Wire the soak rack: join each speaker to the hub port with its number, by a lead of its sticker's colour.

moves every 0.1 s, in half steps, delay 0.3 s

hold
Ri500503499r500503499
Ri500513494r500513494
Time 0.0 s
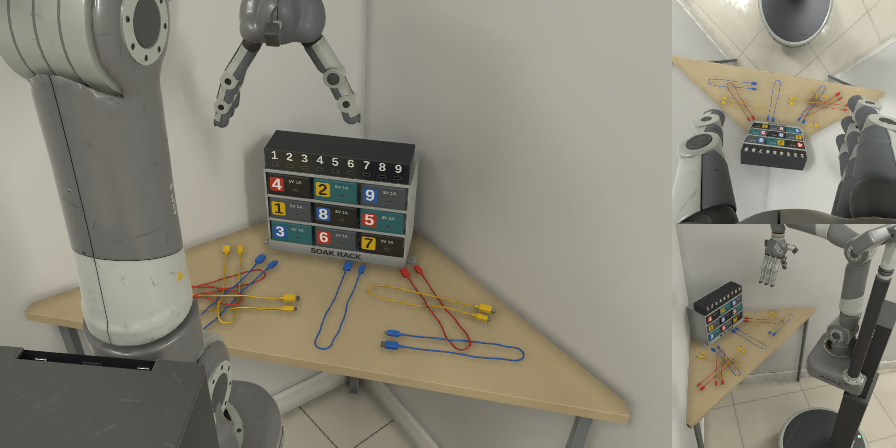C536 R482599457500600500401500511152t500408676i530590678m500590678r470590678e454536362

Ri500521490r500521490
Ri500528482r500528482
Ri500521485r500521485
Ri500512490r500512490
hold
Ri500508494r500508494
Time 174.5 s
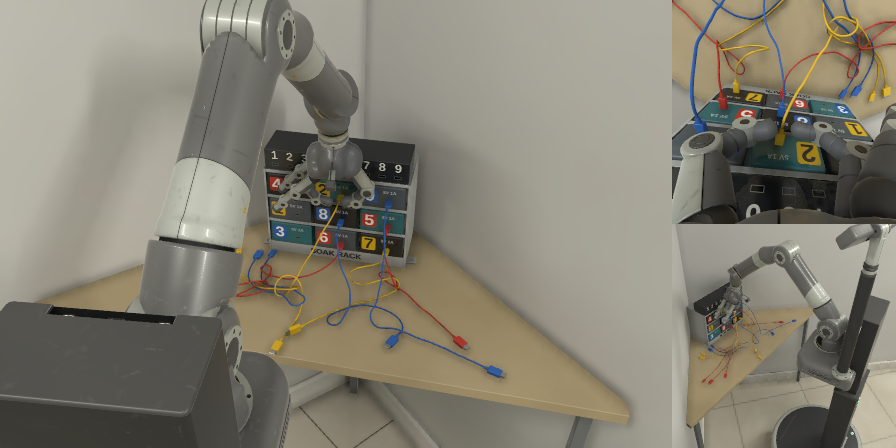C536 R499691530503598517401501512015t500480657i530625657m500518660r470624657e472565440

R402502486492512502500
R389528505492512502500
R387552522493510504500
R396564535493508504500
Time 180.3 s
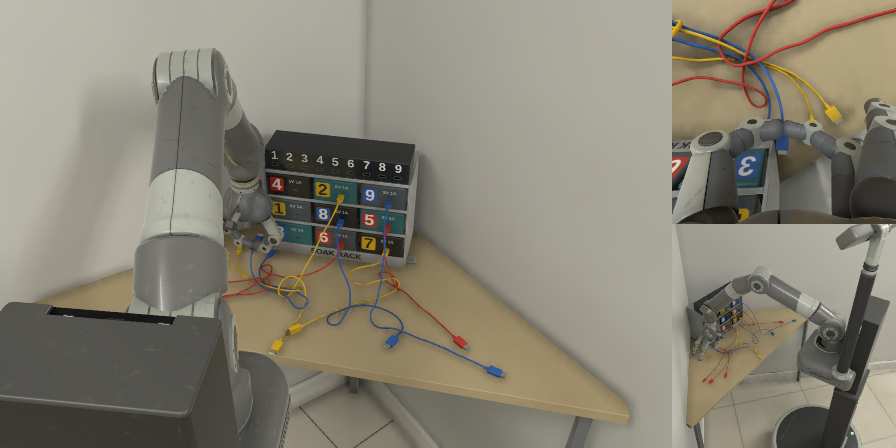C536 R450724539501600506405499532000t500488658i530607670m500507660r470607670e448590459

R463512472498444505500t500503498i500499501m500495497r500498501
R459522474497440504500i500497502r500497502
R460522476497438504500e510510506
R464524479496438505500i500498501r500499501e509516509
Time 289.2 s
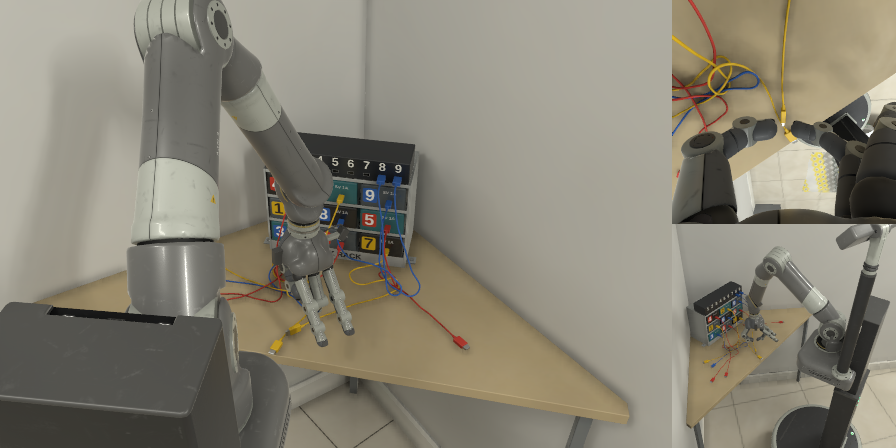C536 R482720484497600496553498415015t500480657i530622660m500518660r470625657e452568445

R497502499t500505500i500503497m500495500
R494508497
R492512493500498500500
R490514494t500504500m500495500
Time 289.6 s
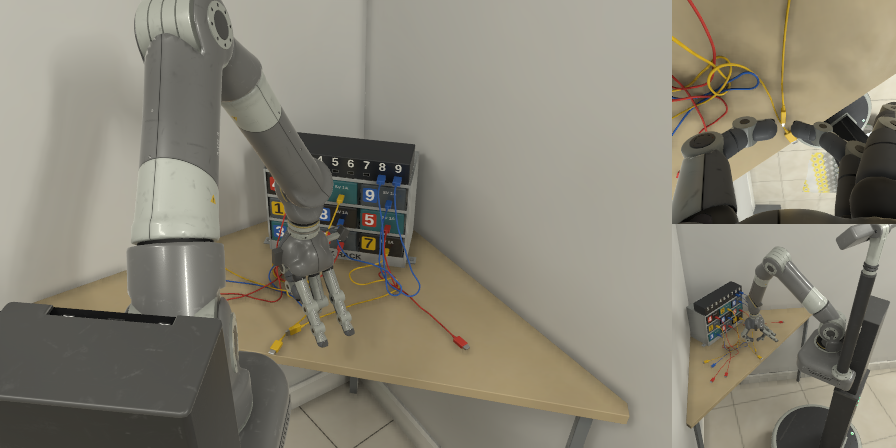C536 R482720484497600496553498415015t500480657i530622660m500518660r470625657e452568445

R490516494m500495500
R489516492497498499500t500503500
R491518491t500504500m500495500
R488530490t500504500
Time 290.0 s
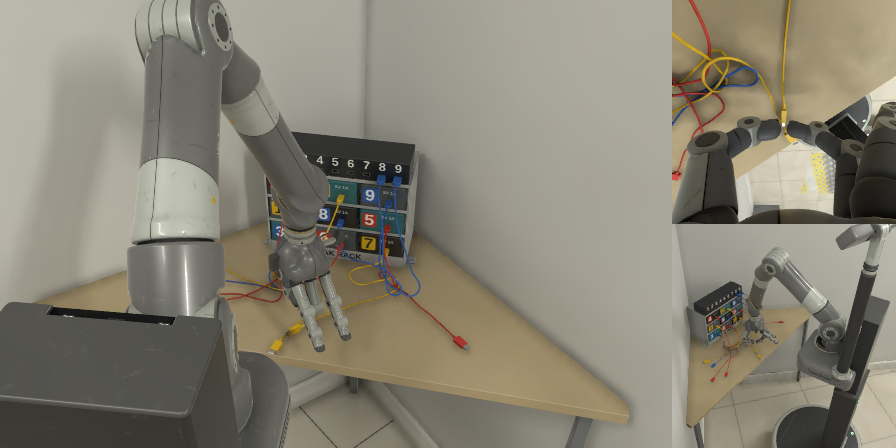C536 R480724483497600496554498416003t500485658i530621660m500512660r470625657e452570446

R487538489499498498500t500504500
R489532492t500500499m500498499
R494522497t500501499i500501499m500496498r500497503
R499512498i500499501r500495504
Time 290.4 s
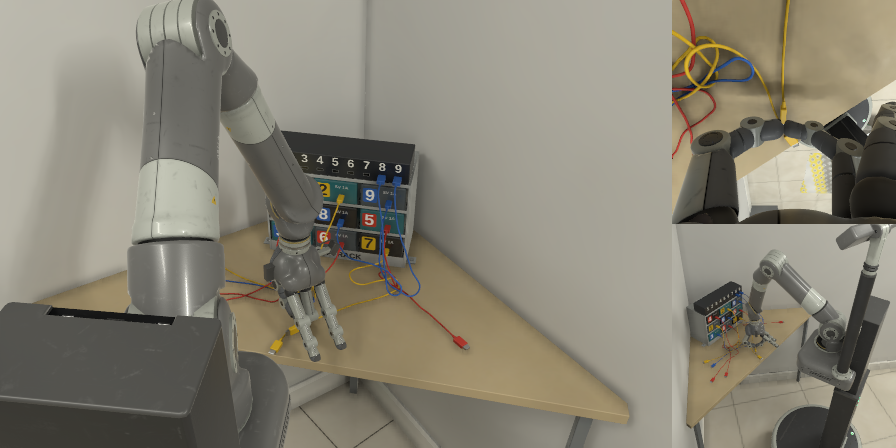C536 R477730481498600494555497417000t500488658i530621660m500508661r470625657e451573449

R502508499t500502499i500498502r500494505
R503502494i500498501r500495504
R507500487i500498501r500494505
R510500485t500504498i500497502m500494497r500492506
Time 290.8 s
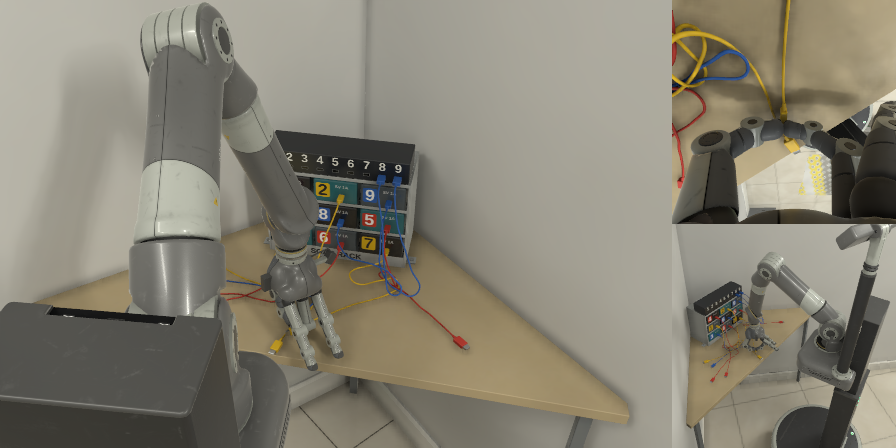C536 R477733480498600494556496417000t500488658i530619662m500508660r470621660e451575450

R510502485i500492506r500492506
R510504485r500492505
R509508486t500503499i500492505r500492505
R508514489t500503499i500492505r500492505
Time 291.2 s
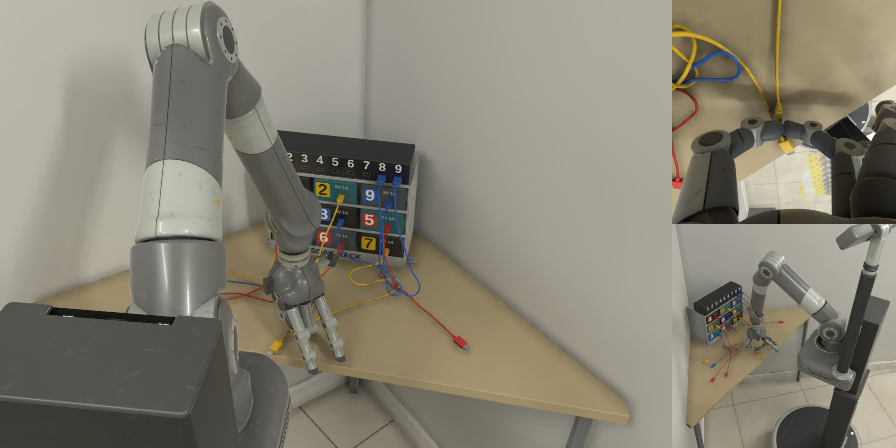C536 R478733478498600495556497417000t500488657i530615665m500507660r470613667e453575450

R506516490i500493504r500492505
Ri500492505
Rt500501501m500495498
Ri500495502
